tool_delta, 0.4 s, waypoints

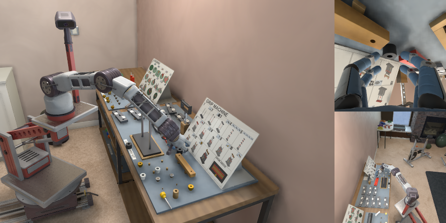R 98 745 1085, 29 77 57, -89 0 45, 46, tips 18 -31 147, 18 31 147, -18 31 147, -18 -31 146. Base. Camera 798, 2 44 90, 100 -4 0

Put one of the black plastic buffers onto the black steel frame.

R502500512500500500501t500500500i500500500m500500500r500500500 B500500500
